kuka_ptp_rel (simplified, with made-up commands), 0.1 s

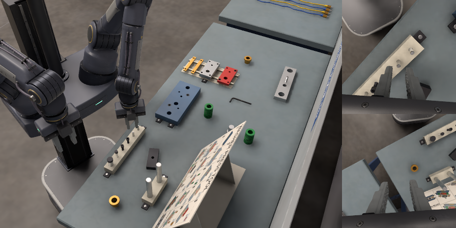R joints -16 19 -5 89 -18 76 17, 459 -197 349, 0 0 -100, 2 100 0, 35. L joints -17 41 -1 126 -46 26 30, 340 106 94, 0 0 -100, 51 86 0, 22. Torso joints 584. Base. Camera 1139 -385 1165, -51 44 -74, 66 75 0

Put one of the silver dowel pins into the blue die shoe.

R: PTP_REL {A1 0.02, A2 0.03, A3 0.00, A4 -0.05, A5 0.01, A6 0.02, A7 -0.02}
L: PTP_REL {A1 -0.23, A2 0.98, A3 -0.58, A4 -0.28, A5 -0.50, A6 -0.78, A7 0.44}
